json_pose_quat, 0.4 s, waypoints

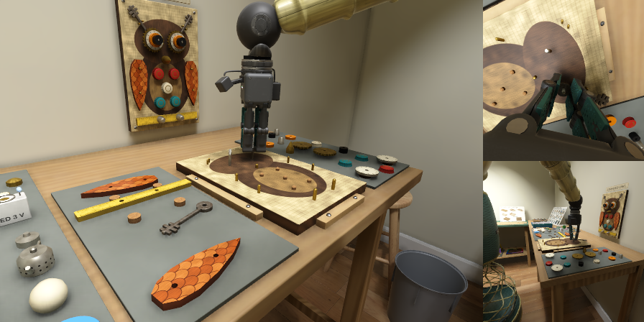R 707 -219 840, 1 -1 -100, 82 -58 1, 21. Camera 288 202 1008, 69 -64 -34, -67 -74 3
{"arm": {"position": [0.707, -0.219, 0.840], "rotation": [0.005, 0.888, 0.459, 0.001], "gripper": 0.021}}

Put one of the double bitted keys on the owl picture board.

{"arm": {"position": [0.709, -0.218, 0.840], "rotation": [0.005, 0.888, 0.460, 0.001], "gripper": 0.000}}
